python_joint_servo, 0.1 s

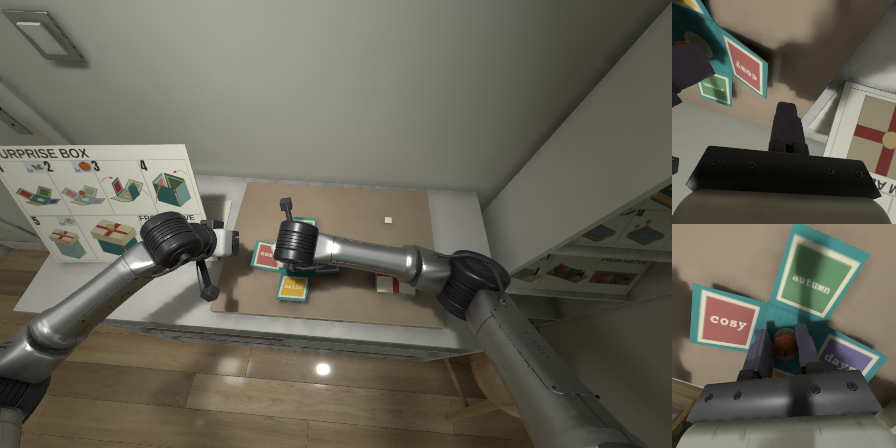R joints 56 9 -76 95 -140 88 56, 496 76 55, 32 13 -94, 38 -93 0, 30. L joints 42 49 -51 115 -125 78 -132, 506 217 95, 34 -24 -91, 14 97 -21, 0. Torso joints 408. Base. Head -4 60. Camera 226 -5 660, 49 -3 -87, -7 -100 0
right.servo_j([0.971, 0.148, -1.324, 1.653, -2.452, 1.541, 0.969])
right.gripper.move(0.030)
left.servo_j([0.731, 0.852, -0.890, 2.015, -2.180, 1.357, -2.310])
left.gripper.move(0.000)
torso.move(0.408)
base.move(0.000, 0.000, 0.000)
head.move(-0.069, 1.053)

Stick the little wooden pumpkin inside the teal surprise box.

right.servo_j([0.967, 0.148, -1.327, 1.649, -2.456, 1.536, 0.969])
right.gripper.move(0.029)
base.move(0.000, 0.000, 0.001)
head.move(-0.066, 1.052)
